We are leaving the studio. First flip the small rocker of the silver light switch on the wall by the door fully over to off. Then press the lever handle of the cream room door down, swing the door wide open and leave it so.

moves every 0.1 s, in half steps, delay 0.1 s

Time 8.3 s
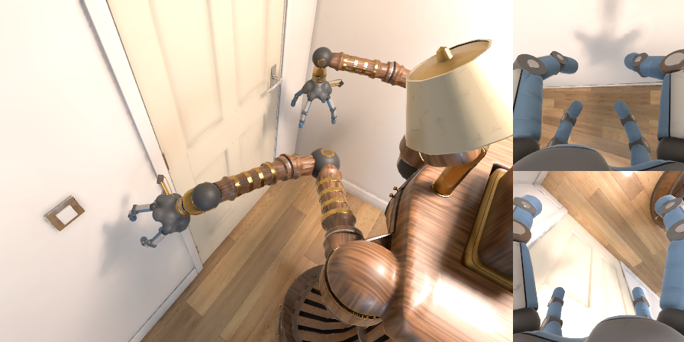C552 R573746535501600498441499419195t500390679i609500679m500609679r391500679e670687503 L411726373421561505502495600093t500560679i553500679m500447679r447500679e559703413

R539498535 L461474462511490535500t500497499i493500499m500507499r507500499e497570484
R538498533499498498500 L461474462511492535500t500487496i479500493m500521493r521500493e491578479
R538500533 L462474461514492535500t500498500i498500500m500502500r501500500e487584475
R538500533 L462474461514494535500t500490498i491500497m500509497r509500497e482588469
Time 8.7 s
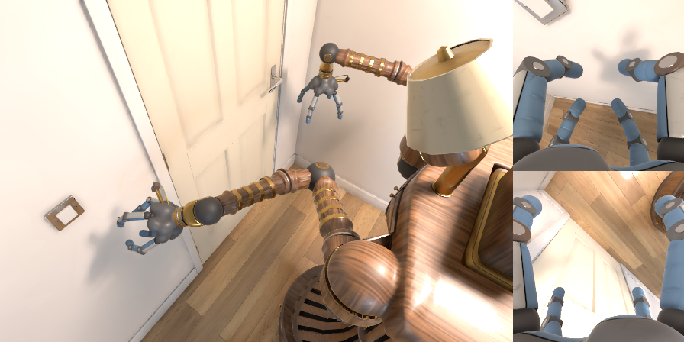C552 R582747543502600496442498418195t500390679i609500679m500609679r391500679e674687501 L402719365407538503497486599067t500548677i539500676m500461676r461500676e556718409

R538498530 L465472464513496534500t500502502i511500503m500489503r489500503e479588465
R530498524 L473478471512498527500e482570469
R521498516 L482486479508500519500e487556472
R515498511 L487488485507500515500e490564466
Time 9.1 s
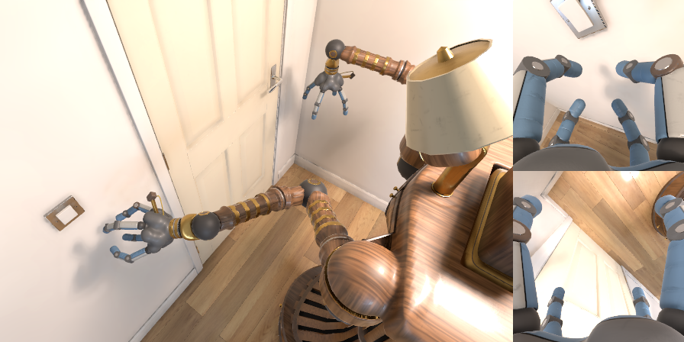C552 R588747549502600497442498418195t500390679i609500679m500609679r391500679e677687500 L396713359402519503499477597078t500549679i548500678m500452678r452500678e552733403

R515498511 L487488485506500513500e482590447
R515498511 L486486483506502513500e475610427
R513496510 L486486480506502513500e470616411
R515498508 L489486483509502514500e468612399
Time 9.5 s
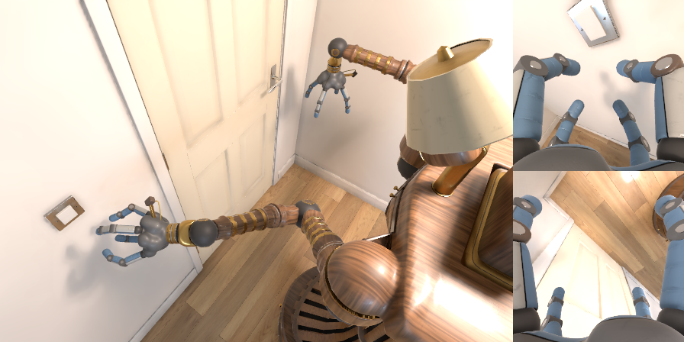C552 R591747552502600497442498418195t500390679i609500679m500609679r391500679e678686499 L393710356401509504502473596079t500549679i549500679m500451679r451500679e546754389

R516498510 L489486483509502514500e467604395
R517498512500498500500 L490486485507502512500e466590393
R516498513 L488488486507502512500e464578395
R515498511 L489486483509504514500e464566395
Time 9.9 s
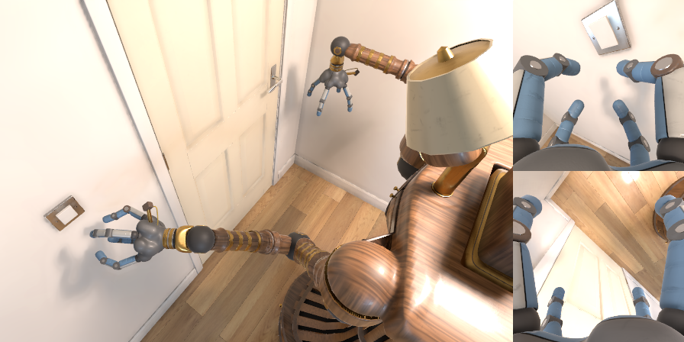C552 R595747555502600496443498418195t500390679i609500679m500609679r391500679e679686499 L390707353400500505505467594079t500549679i550500679m500451679r451500679e539773366

R515498511 L489486483509504514500e465556396
R516496510 L492484484509504514500e467546398
R517498512500500497500 L493484485509506514500e468538402
R516498513 L492486484509506511500e470530411
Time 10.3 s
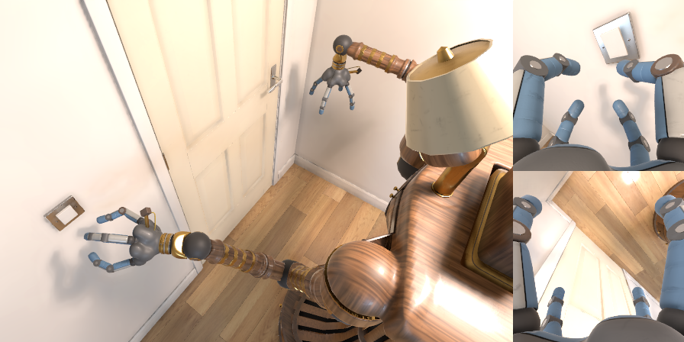C552 R598747558502600496443498418195t500390679i609500679m500609679r391500679e680686499 L388703351401491508511462592079t500549679i550500679m500451679r451500679e532783345

R513498510500500500500 L491486486509504511500e473522424
R512498508 L494486490508504509500e479516434
R512498508 L497488490506504508500e481512443
R511498507 L497488487508504506500e483510449
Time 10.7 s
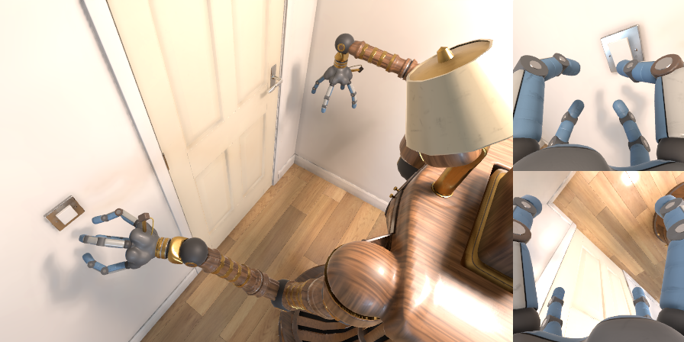C552 R601747561502600496443498418195t500390679i609500679m500609679r391500679e680686498 L387700349402485509515457589079t500549679i550500679m500451679r451500679e526787330

R511498507 L495490488508506506500e486508452
R511496507 L495490488508506506500e487506456
R511498507 L495490488508504506500e487504459
R511498507 L497488490506504508500e486504462
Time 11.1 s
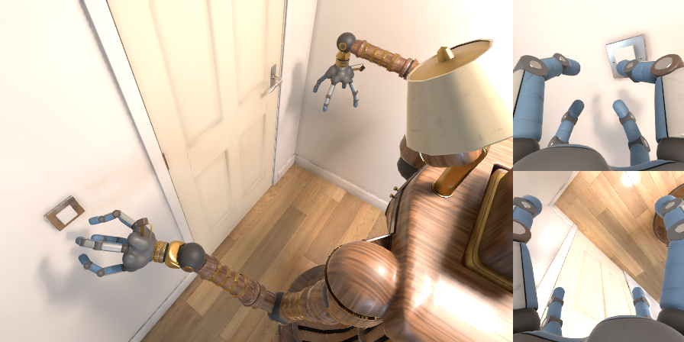C552 R603747563502600496443498418195t500390679i609500679m500609679r391500679e680686498 L386698347403480511520452586079t500549679i550500679m500451679r451500679e523788321

R511498507 L498488491508504506500e488502463
R509498505 L498490491508506504500e488500463
R509498505 L498490491508506504500e487500466
R509498505 L498490491507506505500e489500468
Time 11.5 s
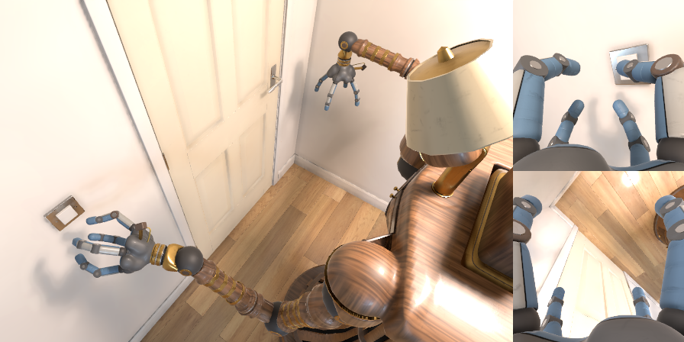C552 R605748565502600496443498418195t500390679i609500679m500609679r391500679e681686498 L385696346404475513524448582079t500549679i550500679m500451679r451500679e521788313

R508496506 L498490491507504505500e488500471
R508496506 L498488488508504504500e490498472
R509498505499498498500 L498488491508506504500e490498472
R509498505 L499486490509506505500e487496469
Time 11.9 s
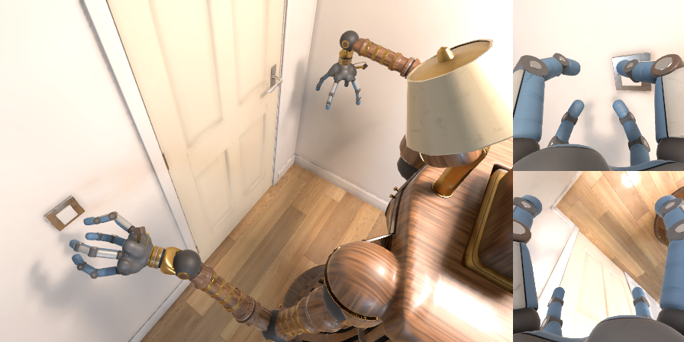C552 R607747567503600496443498418195t500390679i609500679m500609679r391500679e680685498 L385693344405472515529445578079t500549679i550500679m500451679r451500679e519788306

R509498505 L498486488512508505500e485496463
R511498507 L500484487514508504500e484494459
R514498507 L501484489514508504500e484494462
R512498508 L501480489515510503500e484492462
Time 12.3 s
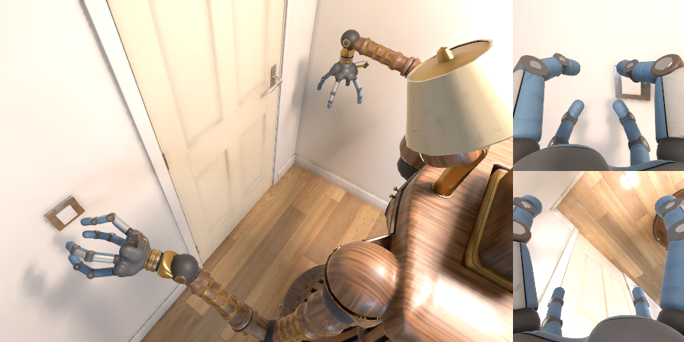C552 R609748569503600495444498417195t500390679i609500679m500609679r391500679e680685498 L385690343407467517535438571079t500549679i550500679m500451679r451500679e516787298

R513498510 L501478489518512503500e480488454
R513496510 L503478487520514502500e482488453
R512498508 L503484487516512500500e485490463
R509498505 L502488493510508499500e488492476
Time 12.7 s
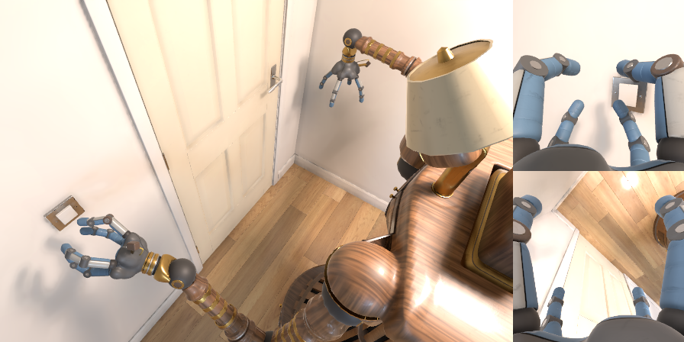C552 R612748572503600495444498417195t500390679i609500679m500609679r391500679e680685498 L385686341409463520541430558079t500549679i550500679m500451679r451500679e513785289

Le493496488
L500498497
hold
hold
hold
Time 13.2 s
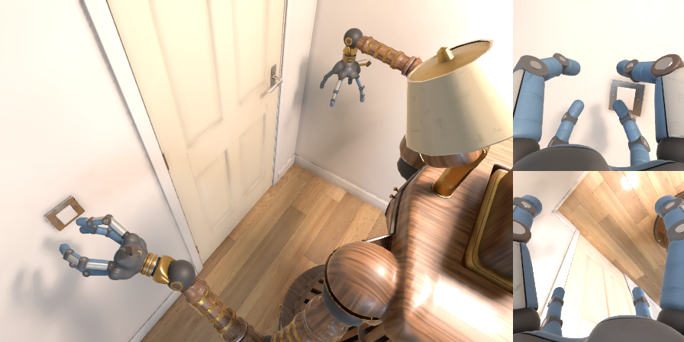C552 R612748572503600495444498417195t500390679i609500679m500609679r391500679e680685498 L385685341410463521542429557079t500549679i550500679m500451679r451500679e512784287

R500496497
R501494494 L501498494
L502498493
hold
hold
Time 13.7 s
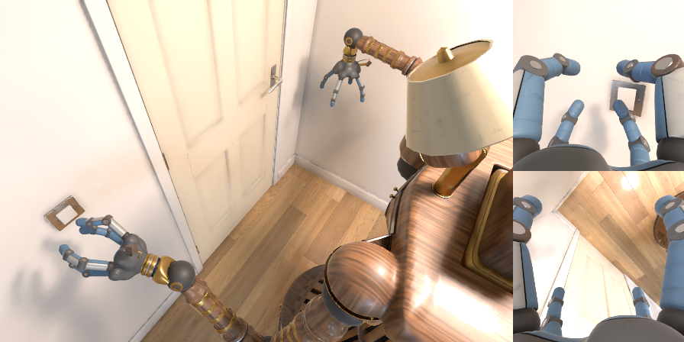C552 R612747572503600496444498417195t500390679i609500679m500609679r391500679e681685498 L386685340410463521542429557079t500549679i550500679m500451679r451500679e512784287

L499500498
L487500506e484490490
L474498516e467482483
L463496528e456478495
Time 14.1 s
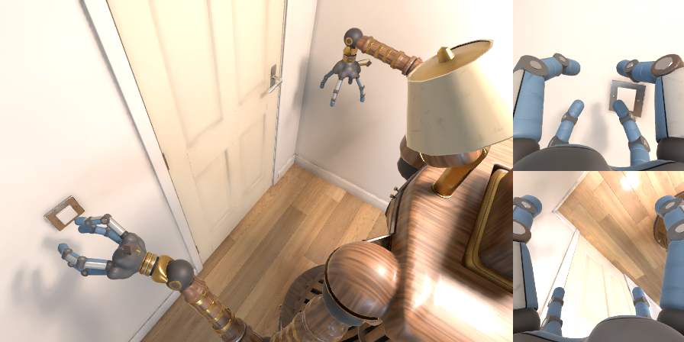C552 R613747572503600495444498417195t500390679i609500679m500609679r391500679e681685498 L383685343410463521542429557079t500549679i550500679m500451679r451500679e509782285

L453498537e451478510
L454498536e453480516
L462498529e463482515
L473498520e473486512
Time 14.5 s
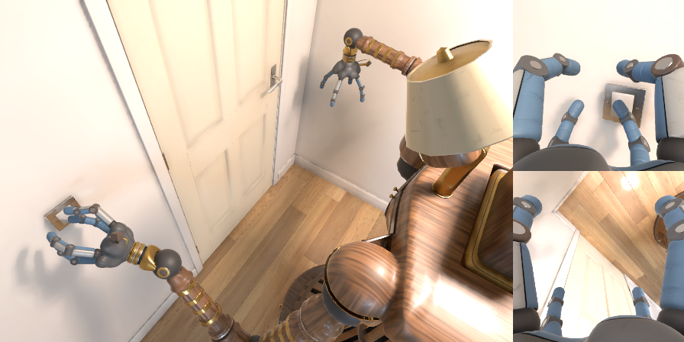C552 R612747572503600495444498417195t500390679i609500679m500609679r391500679e681685498 L373684351410463521542429557079t500549679i550500679m500451679r451500679e499778287

L479498512e482490510
L484500508e485492507
L485500507e485492507
L485500507e486492509
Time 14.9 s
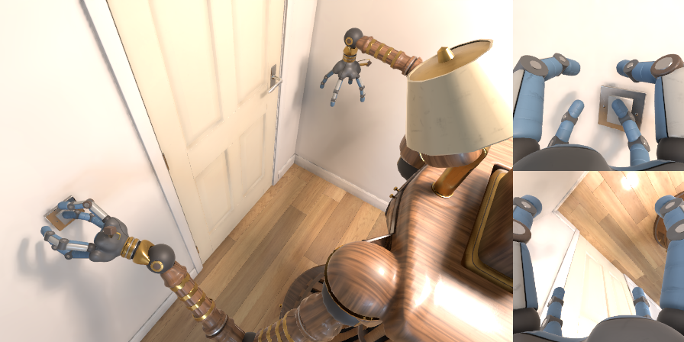C552 R613747572503600495444498417195t500390679i609500679m500609679r391500679e681685498 L369684353410463521542429556079t500549679i550500679m500451679r454500677e496776288

L484500508r495500502e486492509
Le491496508
L491500502501498502500r488500504
Lr486500505
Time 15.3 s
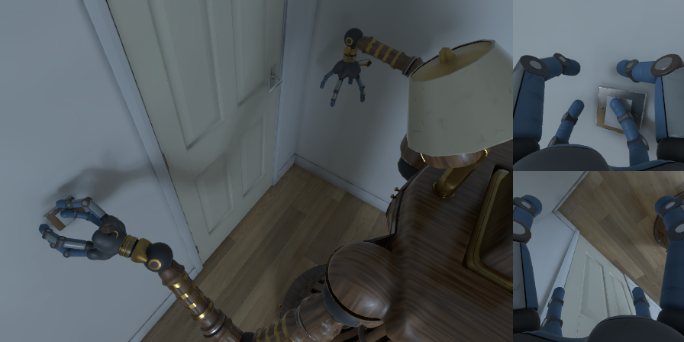C552 R613747572503600495444498417195t500390679i609500679m500609679r391500679e680685498 L368684354410463522542429557079t500549679i550500679m500451679r459500676e495775288

Lr484500505
L494500499r482500506
L508502491r480500506
L526504484r479500506
L554512486r481500504
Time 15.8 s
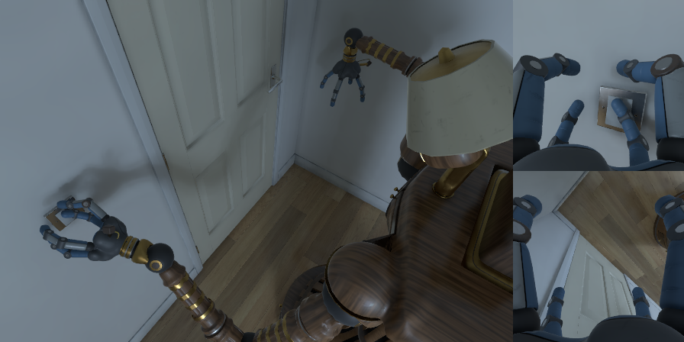C552 R612747572503600495443498418195t500390679i609500679m500609679r391500679e680685498 L371685353409463521542429557079t500549679i550500679m500451679r448500680e497777288

L579518494
L591526510502500499500r504500498
R502496496 L594532531503502495500r511500497
L588538546505504493500r511500497
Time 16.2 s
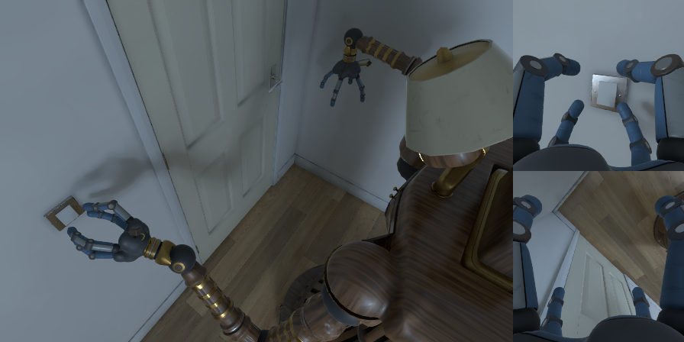C552 R613747572503600495444498417195t500390679i609500679m500609679r391500679e681685498 L389690356409465521541428556079t500549679i550500679m500451679r443500680e513786293

L581540557504506492500r507500498
L577540564504508492500
L575538568505508491500
L570538572505508488500r501500500
